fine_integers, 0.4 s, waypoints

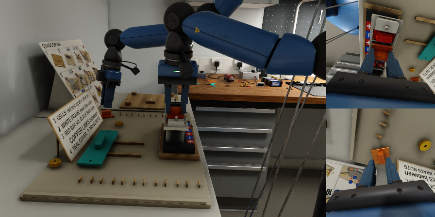R 653 -202 60, 15 8 -98, -50 87 0, 27. L 410 28 120, 0 -16 -99, 100 0 0, 31. Base. Camera 430 685 312, 2 -96 -29, -100 -3 3
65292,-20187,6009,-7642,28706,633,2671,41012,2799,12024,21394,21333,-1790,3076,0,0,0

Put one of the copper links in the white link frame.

65308,-20079,5729,-7618,28710,629,2671,40926,2788,11898,21365,21302,-1805,0,2,-2,-1
